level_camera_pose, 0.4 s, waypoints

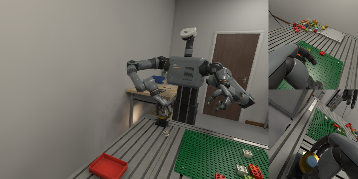R 207 358 860, 1 100 1, 80 0 -60, 54, tips 18 12 124, 27 84 124, 6 81 125, -14 42 56. L 413 222 678, -66 73 -15, -36 -14 92, 27, tips 16 -16 123, 26 -76 125, 6 -44 75, -13 -40 66. Base. Camera 426, 1 23 97, 100 -6 0
R552589465501600501580500440054t500500500i500500500m500500500r500500500 L603556419434573485464486592027t500500500i500500500m500500500r500500500 B500500500

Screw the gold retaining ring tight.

R551590465501600501598499519067t499493500i500505500m500508500r500499507 L603556419434573485464486592028i500499501 B500500501
